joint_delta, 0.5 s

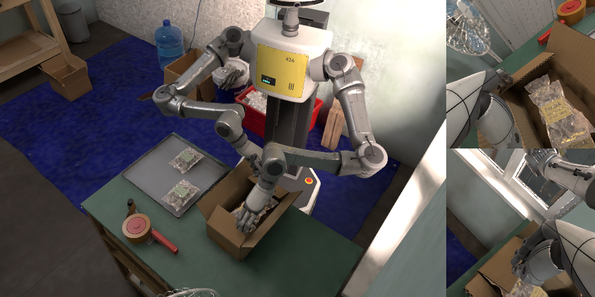R joints 65 34 -58 118 77 -66 0, 514 76 953, 1 2 -100, -2 100 2, 0, tips 18 44 133, 25 55 135, 6 53 134, -11 56 132. L joints 58 45 -54 107 55 -86 53, 660 143 919, -24 6 -97, -94 22 25, 104, tips 6 39 115, 25 -142 112, 7 -142 112, -12 -143 108. Torso joints 698. Base. Camera 1318 389 2003, -59 -33 -73, -47 88 -3

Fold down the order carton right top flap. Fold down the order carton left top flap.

R389653613548574590413501t500503499i500498499r500500500 L471505493522465518512500t500501499i499501501m500501501r500500500 B500500500
